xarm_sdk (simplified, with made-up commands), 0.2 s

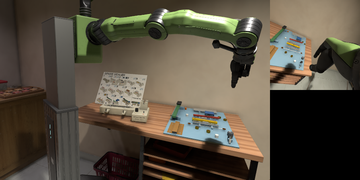R 334 -723 1150, 20 10 -97, 96 19 21, 16, tips 15 25 124, 15 68 125, 6 44 74, -10 40 66. Base. Camera -392 -956 1235, 65 74 -20, 76 -65 4
arm.set_servo_cartesian([333.9, -723.4, 1149.8, 167.6, -3.4, 101.9])
arm.set_gripper_position(142)
arm.move_thumb(15.3, 25.0, 124.1)
arm.move_index(15.2, 68.3, 125.0)
arm.move_middle(6.1, 43.7, 74.2)
arm.move_ring(-9.9, 40.3, 66.2)
base.move(0.0, 0.0, 0.0)

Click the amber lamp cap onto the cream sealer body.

arm.set_servo_cartesian([334.1, -723.0, 1150.1, 167.6, -3.4, 101.9])
arm.move_thumb(15.4, 25.0, 124.1)
arm.move_index(15.0, 68.7, 125.0)
arm.move_ring(-9.9, 40.3, 66.6)
base.move(7.9, 0.4, 6.6)
